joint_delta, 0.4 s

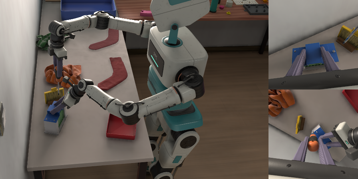R joints 98 21 -83 56 -91 100 -160, 605 -175 287, 4 0 -100, -26 97 -1, 31. L joints 72 5 -86 70 -138 55 48, 645 -89 119, 59 -30 -75, -45 -89 0, 48. Torso joints 390. Base. Camera 732 1296 1403, -27 -72 -64, -95 30 7

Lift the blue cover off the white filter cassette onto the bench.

R494760537832455406640469 L514507508526509523503493 B500500500
